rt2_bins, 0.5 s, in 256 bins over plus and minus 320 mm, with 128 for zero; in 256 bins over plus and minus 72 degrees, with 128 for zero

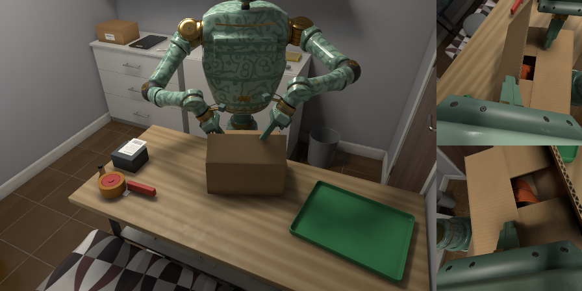R 424 -88 180, 3 56 -83, 100 -6 -1, 0. L 520 54 254, 13 -53 -83, -98 5 -19, 0. Base. Camera 1467 -73 919, -80 -3 -60, -2 100 -2

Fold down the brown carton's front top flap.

0 128 128 128 128 128 128 255 114 128 107 127 129 128 254 128 128 128
